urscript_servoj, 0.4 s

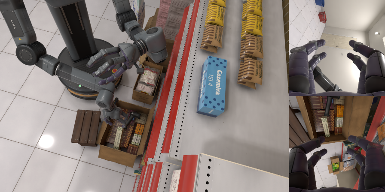R joints 34 14 -60 67 29 -62 1, 703 -45 547, 27 11 -96, 67 70 27, 66, tips 22 -43 176, 22 43 176, -22 42 176, -22 -42 176. L joints 32 2 -6 87 -97 82 -54, 658 -78 1111, 9 -99 -12, 11 -11 99, 68, tips 22 44 176, 22 -43 176, -22 -43 176, -22 43 176. Torso joints 580. Camera 1028 -144 1715, -31 27 -91, 50 86 8
servoj([0.5847, 0.2521, -1.0387, 1.1778, 0.5117, -1.0796, 0.0168]) # right
rq_move(144) # right
set_thumb([0.022, -0.043, 0.176]) # right
set_index([0.022, 0.043, 0.176]) # right
set_middle([-0.022, 0.042, 0.176]) # right
set_ring([-0.022, -0.042, 0.176]) # right
servoj([0.5589, 0.0270, -0.1130, 1.5235, -1.6871, 1.4386, -0.9365]) # left
rq_move(141) # left
set_thumb([0.022, 0.044, 0.176]) # left
set_index([0.022, -0.043, 0.176]) # left
set_middle([-0.022, -0.043, 0.176]) # left
set_ring([-0.022, 0.043, 0.176]) # left
set_torso([0.580])

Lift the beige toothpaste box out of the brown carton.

servoj([0.5838, 0.2581, -1.0366, 1.1952, 0.5108, -1.0907, 0.0209]) # right
rq_move(143) # right
set_index([0.022, 0.042, 0.176]) # right
servoj([0.5658, 0.0274, -0.1146, 1.5258, -1.6871, 1.4383, -0.9278]) # left
rq_move(140) # left
set_thumb([0.022, 0.043, 0.175]) # left
set_torso([0.538])
